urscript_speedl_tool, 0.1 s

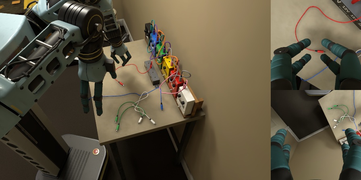R -116 443 354, 0 100 0, 23 0 97, 112, tips 19 -66 131, 19 66 131, -19 66 131, -19 -66 131. L -101 754 810, 11 98 14, 81 0 -58, 20, tips 19 18 131, 19 -18 131, -19 -18 131, -19 18 131. Base. Camera 888, -3 78 62, 100 4 0

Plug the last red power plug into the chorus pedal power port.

speedl(in_tool([0.000, 0.000, 0.000, 0.00, 0.00, 0.00]), a=5) # right
rq_move(0) # right
set_thumb([0.000, 0.000, 0.000]) # right
set_index([0.000, 0.000, 0.000]) # right
set_middle([0.000, 0.000, 0.000]) # right
set_ring([0.000, 0.000, 0.000]) # right
speedl(in_tool([-0.051, -0.011, 0.020, 0.08, -0.10, -0.80]), a=5) # left
rq_move(210) # left
set_thumb([0.000, 0.000, 0.000]) # left
set_index([0.000, 0.000, 0.000]) # left
set_middle([0.000, 0.000, 0.000]) # left
set_ring([0.000, 0.000, 0.000]) # left
set_base([0.000, 0.000, 0.00])
